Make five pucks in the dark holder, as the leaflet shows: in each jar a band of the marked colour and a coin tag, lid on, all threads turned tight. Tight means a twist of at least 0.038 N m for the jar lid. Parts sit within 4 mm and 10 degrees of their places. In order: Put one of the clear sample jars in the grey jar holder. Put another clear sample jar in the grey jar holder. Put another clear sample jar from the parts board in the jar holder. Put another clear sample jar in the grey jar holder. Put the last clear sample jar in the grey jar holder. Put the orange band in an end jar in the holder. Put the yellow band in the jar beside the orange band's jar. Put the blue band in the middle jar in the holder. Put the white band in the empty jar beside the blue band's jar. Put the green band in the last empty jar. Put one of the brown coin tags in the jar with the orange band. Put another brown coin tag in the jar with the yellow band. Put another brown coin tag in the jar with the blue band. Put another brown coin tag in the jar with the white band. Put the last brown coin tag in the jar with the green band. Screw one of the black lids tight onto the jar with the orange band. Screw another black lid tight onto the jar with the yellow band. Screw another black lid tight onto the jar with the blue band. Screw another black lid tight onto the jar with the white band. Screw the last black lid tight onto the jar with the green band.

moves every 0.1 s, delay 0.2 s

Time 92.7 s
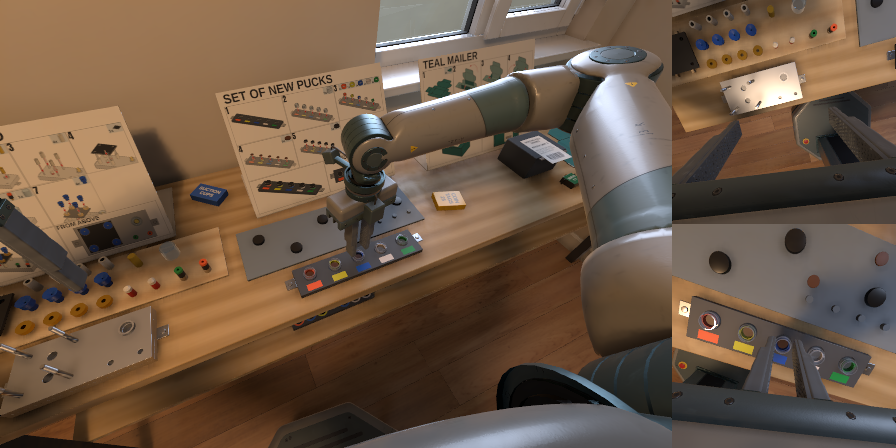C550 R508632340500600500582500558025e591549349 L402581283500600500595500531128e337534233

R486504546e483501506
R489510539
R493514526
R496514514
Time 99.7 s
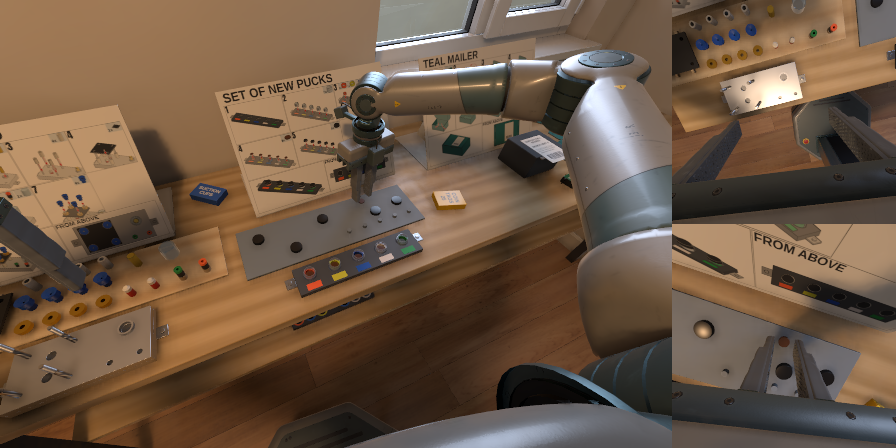C550 R513635384500600500582500558028e589551350 L402581282500600500595500531128e337534232

R501504499
R501508499
R501510499
R500508499
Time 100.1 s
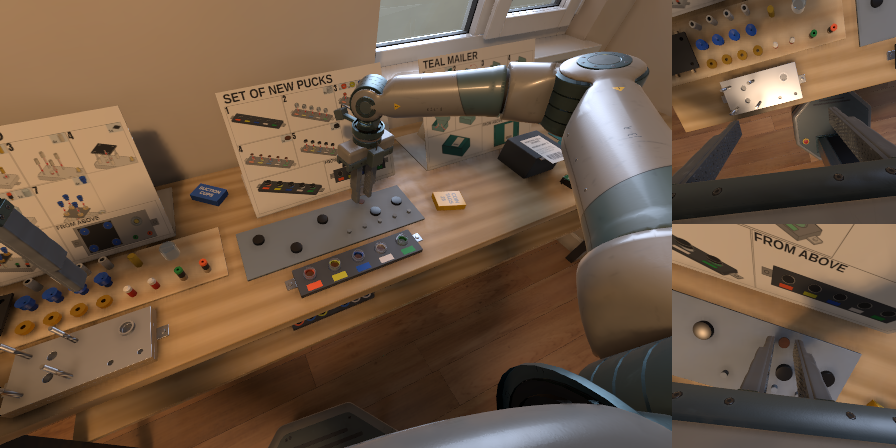C550 R512637384500600500582500558028e589551350 L402581282500600500595500531128e337534233

R500506499
hold
R501501499
R501500499
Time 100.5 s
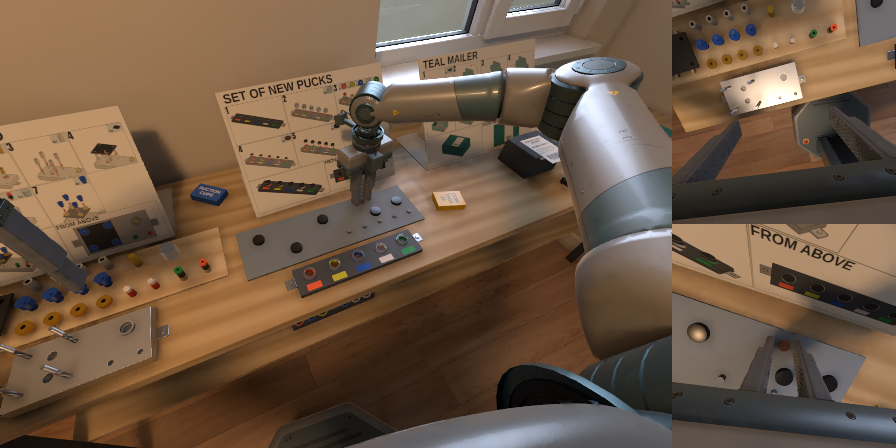C550 R512640384500600500582500558028e589553350 L402581282500600500595500531128e337534232

R501500499500500500485
hold
hold
hold
